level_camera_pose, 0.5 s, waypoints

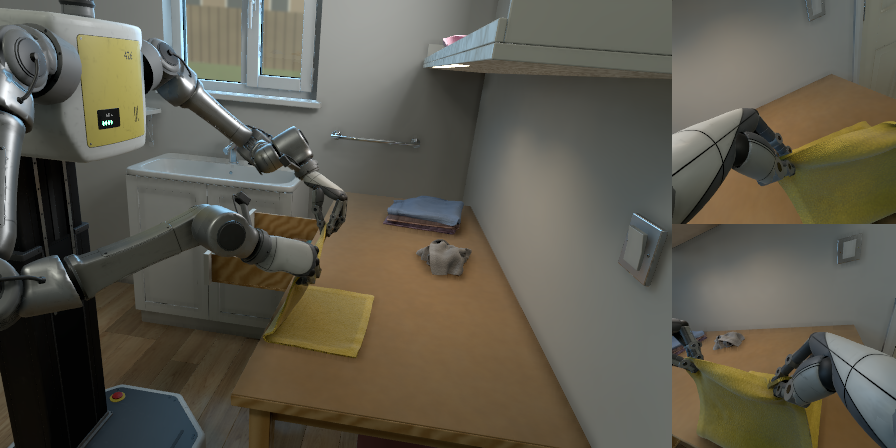R -36 403 852, 12 69 71, 99 -4 -13, 0, tips 18 46 134, 27 58 136, 4 52 136, -11 46 129. L 9 389 1060, 0 97 -25, -99 3 13, 0, tips 17 -42 135, 26 -54 136, 4 -52 135, -11 -51 132. Base. Camera 1363, 3 33 94, 100 -8 0
R491601463512569571599496487000t500500500i500500500m500500500r500500500 L502597515500597475401503513000t500500500i500500500m500500500r500500500 B500500500

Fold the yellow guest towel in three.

R504582461523568570597480487000t505533482i493479490m502489494 L513578513515595473403519513000t505464483i494521490m502510495r500499500 B499500500
